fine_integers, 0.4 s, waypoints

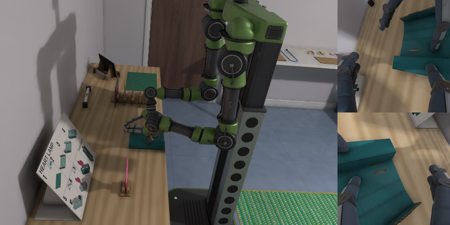R 446 -75 52, 54 46 -70, 84 -31 45, 126, tips 0 -75 145, 12 74 147, -12 74 147. L 439 19 96, 57 -52 -63, -79 -12 -61, 126, tips 0 73 146, 12 -74 147, -12 -74 147. Base. Camera 443 1379 1098, -10 -85 -53, -99 5 10
44575,-7467,5164,-22286,-18438,-12050,12610,0,-7499,14532,1152,7450,14684,-1151,7379,14710,43919,1895,9578,-18858,20414,-13110,12610,0,7262,14627,1151,-7393,14695,-1152,-7357,14695,0,0,0

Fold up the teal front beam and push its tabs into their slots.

44333,-7428,4052,-22373,-18788,-12341,12610,0,-8612,13990,1152,7441,14691,-1152,7370,14716,43975,1901,9129,-18762,20359,-13135,12608,0,7919,14332,1152,-7384,14702,-1152,-7449,14704,2,8,3
